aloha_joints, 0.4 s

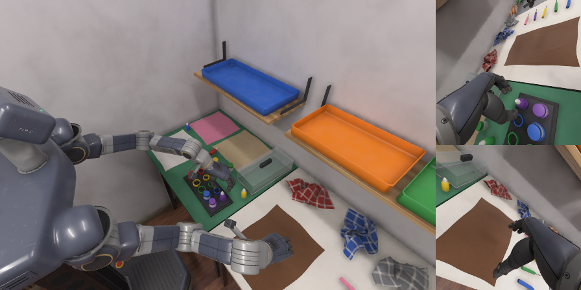R joints 10 48 42 97 -4 -109 -50, 479 -432 162, 0 0 -100, 100 0 0, 96, tips 15 -12 123, 21 106 124, 4 106 125, -13 107 122, -28 104 102. L joints 7 62 -68 79 47 -68 19, 526 -99 108, -1 -2 -100, -71 71 0, 44, tips 15 -17 124, 24 -76 125, 6 -76 125, -10 -40 66, -21 -39 60. Torso joints 521. Base. Camera 233 -584 915, 37 62 -69, 82 -56 -6
[0.122, 1.084, -1.187, 1.379, 0.821, -1.182, 0.329, 0.45, 0.015, -0.017, 0.124, 0.024, -0.076, 0.125, 0.006, -0.076, 0.125, -0.010, -0.040, 0.066, -0.021, -0.039, 0.060, 0.168, 0.842, 0.737, 1.690, -0.064, -1.907, -0.876, 1.00, 0.015, -0.012, 0.123, 0.021, 0.106, 0.124, 0.004, 0.106, 0.125, -0.013, 0.107, 0.122, -0.028, 0.104, 0.102, 0.521, 0.000, 0.000, 0.000]

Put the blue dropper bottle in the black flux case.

[0.204, 1.076, -1.168, 1.455, 0.786, -1.257, 0.400, 0.46, 0.015, -0.017, 0.124, 0.023, -0.076, 0.125, 0.006, -0.076, 0.125, -0.010, -0.040, 0.066, -0.021, -0.039, 0.060, 0.168, 0.842, 0.737, 1.690, -0.064, -1.907, -0.876, 1.00, 0.015, -0.012, 0.123, 0.021, 0.106, 0.124, 0.004, 0.106, 0.125, -0.013, 0.107, 0.122, -0.028, 0.104, 0.102, 0.521, 0.000, 0.000, 0.000]
